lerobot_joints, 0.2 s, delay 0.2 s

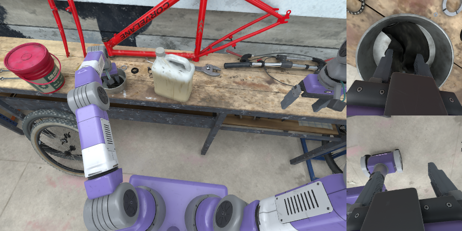R joints 19 7 5 87 -20 81 -12, 390 -376 290, 0 0 -100, 0 -100 0, 92. L joints 17 61 -8 43 -14 59 5, 629 408 31, 17 6 -98, 37 -93 0, 45. Torso joints 217. Camera 35 7 779, 48 5 -87, 11 -99 0
{"right_j1.pos": 19.3, "right_j2.pos": 6.8, "right_j3.pos": 5.1, "right_j4.pos": 87.2, "right_j5.pos": -20.2, "right_j6.pos": 81.5, "right_j7.pos": -12.2, "right_grip.pos": 98, "left_j1.pos": 17.1, "left_j2.pos": 61.0, "left_j3.pos": -7.6, "left_j4.pos": 42.9, "left_j5.pos": -13.7, "left_j6.pos": 59.3, "left_j7.pos": 5.4, "left_grip.pos": 48, "t1.pos": 217.2}

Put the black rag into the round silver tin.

{"right_j1.pos": 19.3, "right_j2.pos": 6.8, "right_j3.pos": 5.1, "right_j4.pos": 87.2, "right_j5.pos": -20.2, "right_j6.pos": 81.5, "right_j7.pos": -12.1, "right_grip.pos": 98, "left_j1.pos": 14.7, "left_j2.pos": 52.9, "left_j3.pos": -8.1, "left_j4.pos": 49.7, "left_j5.pos": -14.0, "left_j6.pos": 61.0, "left_j7.pos": 6.3, "left_grip.pos": 48, "t1.pos": 217.2}
